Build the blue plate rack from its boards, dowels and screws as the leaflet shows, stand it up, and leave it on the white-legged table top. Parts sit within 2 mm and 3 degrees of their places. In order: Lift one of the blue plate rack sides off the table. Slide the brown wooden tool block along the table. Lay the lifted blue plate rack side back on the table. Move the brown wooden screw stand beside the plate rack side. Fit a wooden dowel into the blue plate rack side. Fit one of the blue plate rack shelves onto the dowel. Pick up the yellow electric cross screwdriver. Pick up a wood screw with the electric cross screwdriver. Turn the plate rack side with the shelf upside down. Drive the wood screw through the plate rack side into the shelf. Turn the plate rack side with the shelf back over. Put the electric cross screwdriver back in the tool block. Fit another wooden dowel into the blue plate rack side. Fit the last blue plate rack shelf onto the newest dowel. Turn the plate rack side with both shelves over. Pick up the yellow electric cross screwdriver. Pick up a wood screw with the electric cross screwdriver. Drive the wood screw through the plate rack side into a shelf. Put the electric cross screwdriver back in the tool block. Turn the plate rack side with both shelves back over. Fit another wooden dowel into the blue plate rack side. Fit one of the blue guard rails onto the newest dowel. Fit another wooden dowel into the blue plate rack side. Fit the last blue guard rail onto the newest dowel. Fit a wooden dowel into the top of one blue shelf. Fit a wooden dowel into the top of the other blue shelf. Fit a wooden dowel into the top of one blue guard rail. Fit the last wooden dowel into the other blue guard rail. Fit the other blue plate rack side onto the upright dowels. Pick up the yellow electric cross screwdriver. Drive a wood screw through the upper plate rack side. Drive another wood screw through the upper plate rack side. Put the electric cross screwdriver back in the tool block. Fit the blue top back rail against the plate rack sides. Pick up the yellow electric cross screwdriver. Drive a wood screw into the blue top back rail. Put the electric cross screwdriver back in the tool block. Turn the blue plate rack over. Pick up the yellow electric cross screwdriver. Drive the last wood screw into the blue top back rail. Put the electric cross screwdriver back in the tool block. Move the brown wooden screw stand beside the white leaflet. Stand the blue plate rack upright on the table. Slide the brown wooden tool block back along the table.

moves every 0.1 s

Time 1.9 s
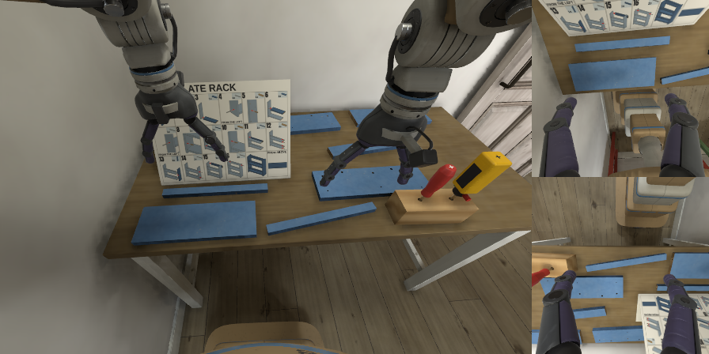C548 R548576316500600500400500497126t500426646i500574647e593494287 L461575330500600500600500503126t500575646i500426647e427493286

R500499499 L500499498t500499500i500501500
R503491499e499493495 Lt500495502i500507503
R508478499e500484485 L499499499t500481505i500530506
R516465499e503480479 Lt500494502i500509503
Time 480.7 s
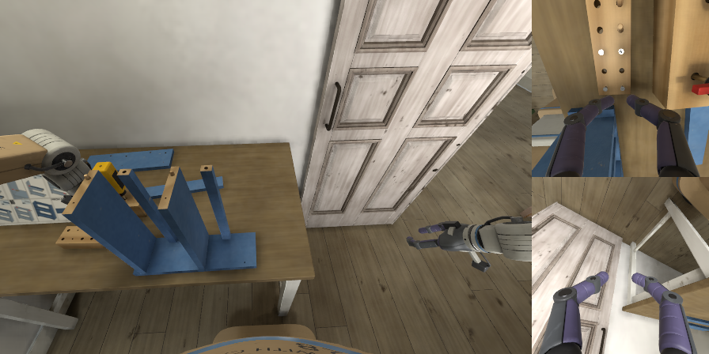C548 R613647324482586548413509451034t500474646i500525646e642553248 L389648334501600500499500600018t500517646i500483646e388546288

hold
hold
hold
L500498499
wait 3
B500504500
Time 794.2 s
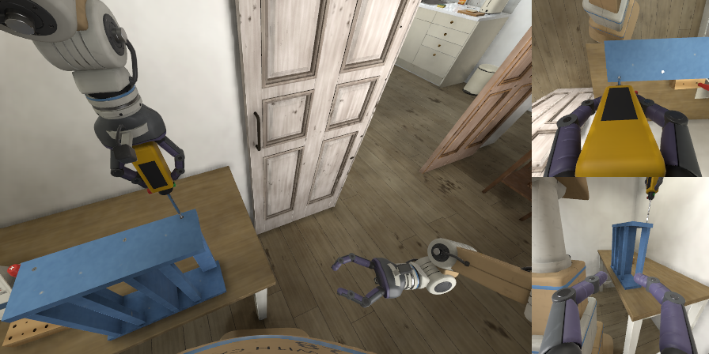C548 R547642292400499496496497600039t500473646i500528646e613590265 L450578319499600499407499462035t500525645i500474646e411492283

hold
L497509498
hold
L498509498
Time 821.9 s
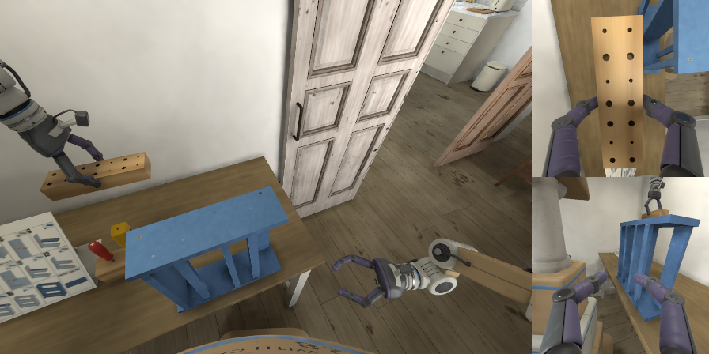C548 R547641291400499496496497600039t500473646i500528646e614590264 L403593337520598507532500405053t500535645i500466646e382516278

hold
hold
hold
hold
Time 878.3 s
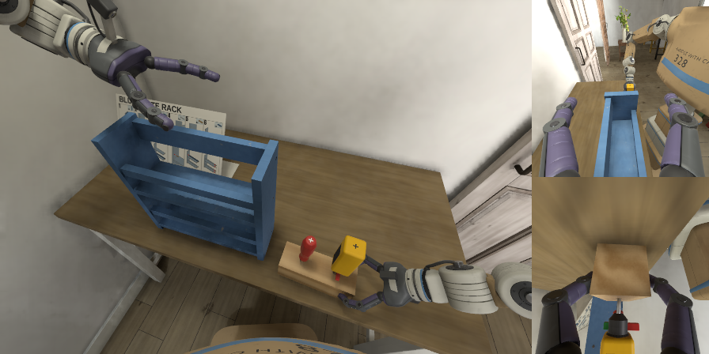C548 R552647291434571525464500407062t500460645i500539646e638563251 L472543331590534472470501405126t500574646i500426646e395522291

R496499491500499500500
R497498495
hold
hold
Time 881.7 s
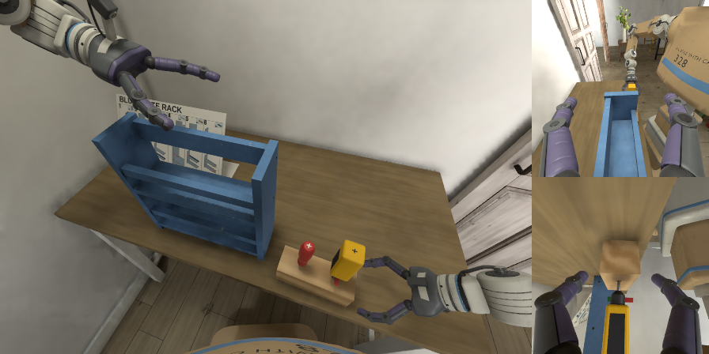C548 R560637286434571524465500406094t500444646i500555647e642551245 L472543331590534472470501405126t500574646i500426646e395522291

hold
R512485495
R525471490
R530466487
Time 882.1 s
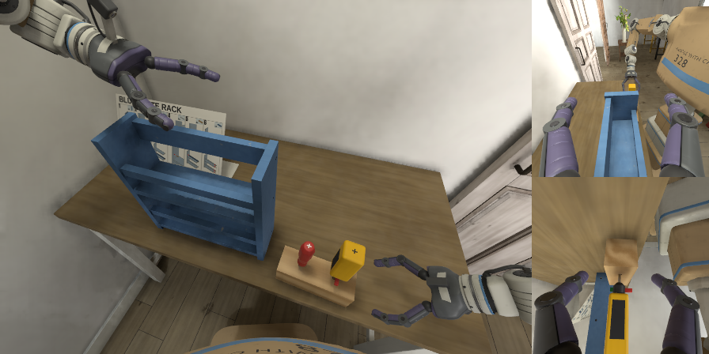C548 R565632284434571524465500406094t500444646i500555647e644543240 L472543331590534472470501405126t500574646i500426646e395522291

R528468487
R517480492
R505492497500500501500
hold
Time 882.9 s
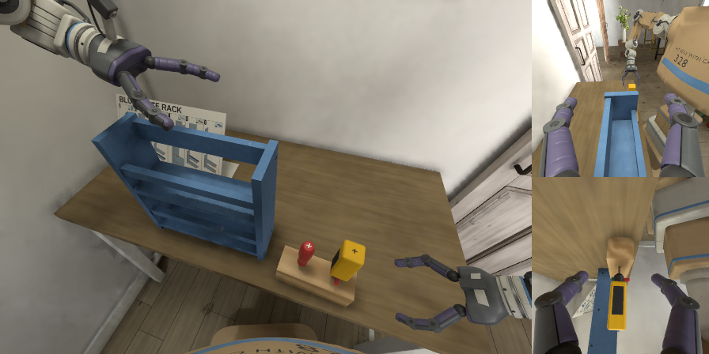C548 R573623281434571524465500406094t500444646i500555647e644532234 L472543331590534472470501405126t500574646i500426646e395522291

hold
hold
hold
hold
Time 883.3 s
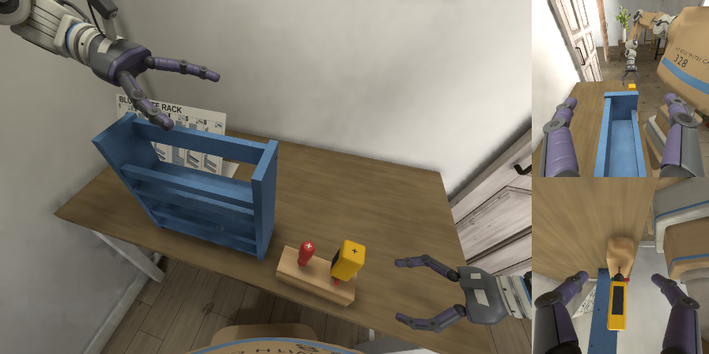C548 R573623281434571524465500406094t500444646i500555647e644532234 L472543331590534472470501405126t500574646i500426646e395522291

done
